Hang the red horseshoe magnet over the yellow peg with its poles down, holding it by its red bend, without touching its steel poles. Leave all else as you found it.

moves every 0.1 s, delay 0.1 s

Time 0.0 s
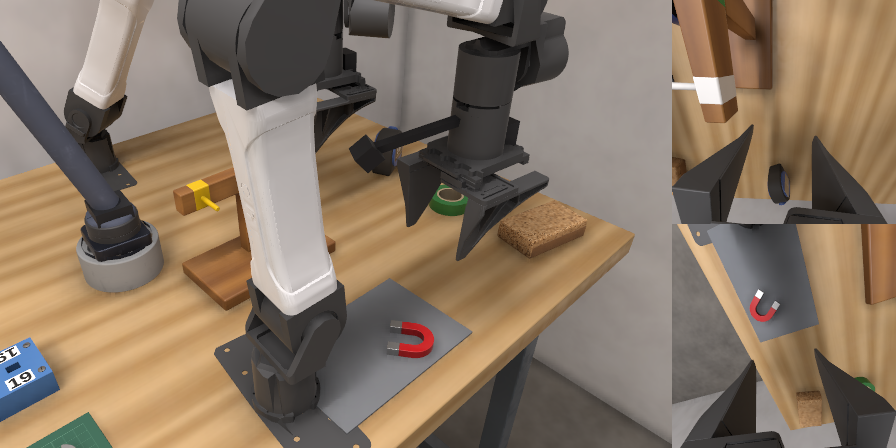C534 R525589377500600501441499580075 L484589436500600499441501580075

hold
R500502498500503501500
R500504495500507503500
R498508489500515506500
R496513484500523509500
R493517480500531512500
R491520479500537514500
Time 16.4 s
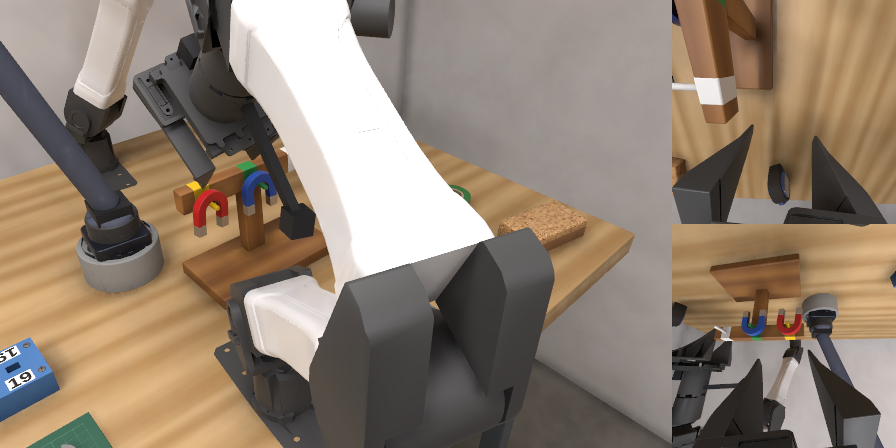C534 R468567380459567562428518433059 L484589436500600499441501580075

done
